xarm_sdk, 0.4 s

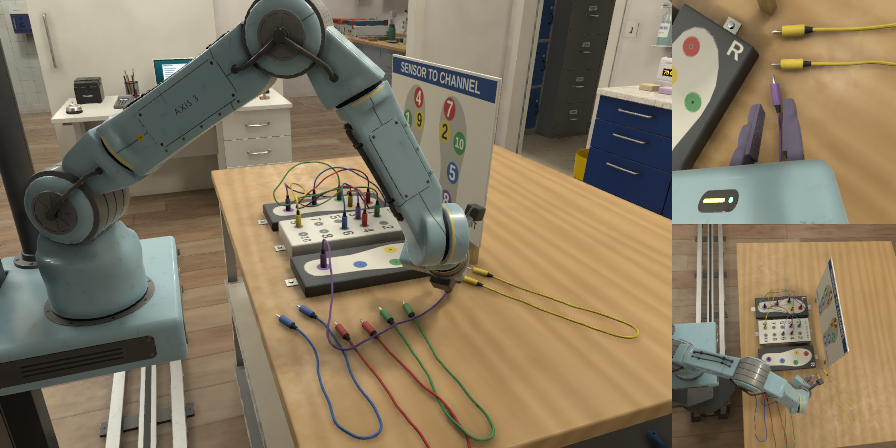R 635 -145 43, 52 48 -71, 68 -74 0, 23. Base. Camera 204 -796 480, 29 87 -41, 95 -32 0
arm.set_servo_cartesian([634.9, -144.8, 43.3, -179.8, -44.9, 42.5])
arm.set_gripper_position(266)
base.move(0.0, 0.0, 0.0)

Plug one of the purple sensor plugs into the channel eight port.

arm.set_servo_cartesian([643.5, -131.9, 22.1, -179.6, -57.0, 42.4])
base.move(0.0, 0.1, 0.0)
